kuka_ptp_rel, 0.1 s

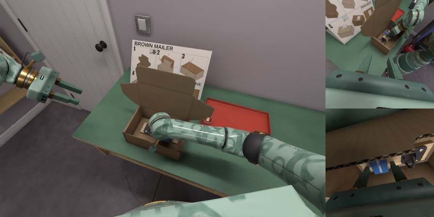R joints 40 17 -73 94 54 -114 -47, 428 -87 38, 37 -20 -91, 47 88 0, 58. L joints 51 44 -35 78 136 -107 -34, 504 240 260, 0 -74 -67, -100 0 1, 44. Torso joints 483. Base. Camera 102 -11 635, 62 -10 -78, -15 -99 0

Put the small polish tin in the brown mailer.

R: PTP_REL {A1 0.58, A2 0.22, A3 2.18, A4 3.31, A5 4.27, A6 -5.94, A7 2.32}
